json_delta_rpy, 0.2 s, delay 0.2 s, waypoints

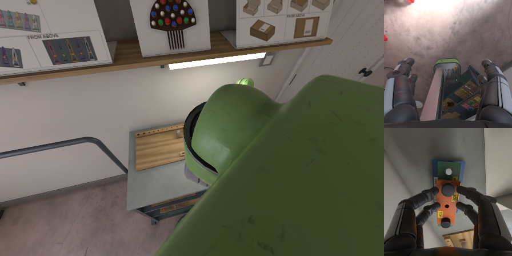R 145 -773 955, 0 0 -100, -47 88 0, 34, tips 18 -25 146, 18 25 147, -18 24 146, -18 -25 146. L 47 569 1060, 0 0 -100, 100 -9 0, 126, tips 18 74 147, 18 -74 147, -18 -74 147, -18 74 147. Base. Head -60 52. Camera 68 -67 1662, 31 -54 -78, -87 -50 0

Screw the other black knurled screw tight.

{"right": {"position": {"x": -13.7, "y": 9.1, "z": 0.0}, "rotation": {"roll": 0.0, "pitch": 0.0, "yaw": 55.5}, "thumb": {"thumb_x": 0.0, "thumb_y": -0.8, "thumb_z": 0.1}, "index": {"index_x": 0.0, "index_y": 0.1, "index_z": 0.0}, "middle": {"middle_x": 0.0, "middle_y": -0.8, "middle_z": 0.0}, "ring": {"ring_x": 0.0, "ring_y": 0.4, "ring_z": 0.0}}, "left": {"position": {"x": -0.2, "y": -0.6, "z": 0.2}, "rotation": {"roll": -0.1, "pitch": 0.0, "yaw": 0.0}}, "base": {"forward": -0.5, "left": -0.2, "turn_left": 0.0}, "head": {"pan": -0.1, "tilt": 0.0}}
